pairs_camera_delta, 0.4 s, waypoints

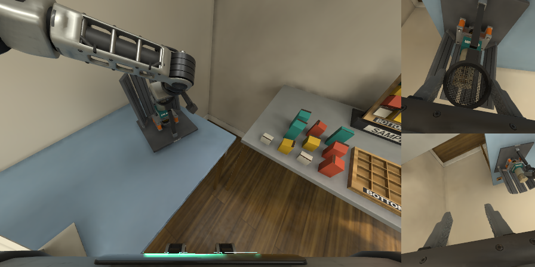R 407 -319 273, -46 6 89, -76 48 -43, 59. L -127 -137 485, -40 0 91, -81 46 -36, 79. Base. Head 0 50. Camera 537, 0 -64 -77

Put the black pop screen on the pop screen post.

R: position x=+0 y=+0 z=+0 rotation rx=+0.1 ry=+0.0 rz=+0.0 | L: position x=-9 y=+0 z=+2 rotation rx=-2.4 ry=+5.4 rz=-4.4 grip=-10 | base forward=+0 left=+0 turn_left=+0.0
